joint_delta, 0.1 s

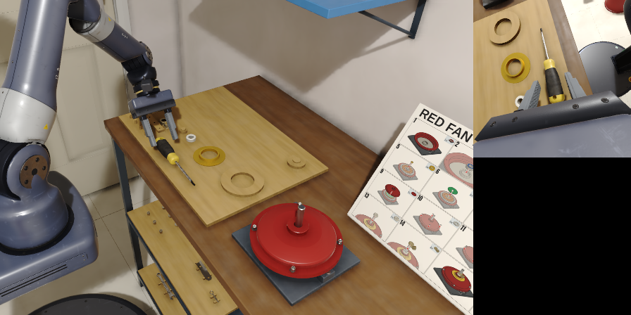R joints -33 42 93 -32 72 141, 424 104 60, -2 -61 -79, -100 1 1, 52. Torso joints 498. Base. Camera 52 -738 715, 46 63 -62, 82 -57 3

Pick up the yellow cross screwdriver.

R473556472467543545500 B500500500
